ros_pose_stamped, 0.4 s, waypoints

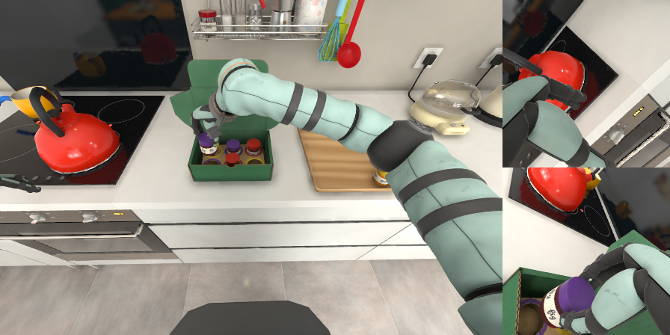R 521 104 1047, 8 9 -99, 62 78 12, 36, tips 13 14 105, 18 63 106, 3 62 105. L 329 450 1037, 0 0 -100, -100 0 0, 81, tips 13 10 103, 18 -89 104, 3 -89 105. Base. Head -2 42. Camera 142 1 1365, 65 -2 -76, -3 -100 1
right_pose: {position: {x: 0.5214, y: 0.1036, z: 1.0466}, orientation: {x: 0.330, y: 0.942, z: 0.055, w: 0.021}}
right_gripper: {position: 0.0359}
right_thumb: {thumb_x: 0.0125, thumb_y: 0.0139, thumb_z: 0.1046}
right_index: {index_x: 0.0179, index_y: 0.0629, index_z: 0.1057}
right_middle: {middle_x: 0.0027, middle_y: 0.0620, middle_z: 0.1052}
left_pose: {position: {x: 0.3286, y: 0.4505, z: 1.0368}, orientation: {x: 0.707, y: -0.707, z: 0.000, w: 0.001}}
left_gripper: {position: 0.0806}
left_thumb: {thumb_x: 0.0127, thumb_y: 0.0103, thumb_z: 0.1033}
left_index: {index_x: 0.0178, index_y: -0.0890, index_z: 0.1043}
left_middle: {middle_x: 0.0035, middle_y: -0.0895, middle_z: 0.1053}
base: {forward: 0.0000, left: 0.0000, turn_left: 0.000}
head: {pan: -0.030, tilt: 0.728}

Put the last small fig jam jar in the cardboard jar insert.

right_pose: {position: {x: 0.5218, y: 0.1078, z: 1.0470}, orientation: {x: 0.330, y: 0.942, z: 0.057, w: 0.021}}
right_gripper: {position: 0.0212}
right_thumb: {thumb_x: 0.0136, thumb_y: 0.0322, thumb_z: 0.1007}
right_index: {index_x: 0.0172, index_y: 0.0507, index_z: 0.1034}
right_middle: {middle_x: 0.0031, middle_y: 0.0560, middle_z: 0.1034}
left_pose: {position: {x: 0.3286, y: 0.4500, z: 1.0370}, orientation: {x: 0.707, y: -0.707, z: 0.000, w: 0.001}}
base: {forward: 0.0000, left: -0.0001, turn_left: 0.000}
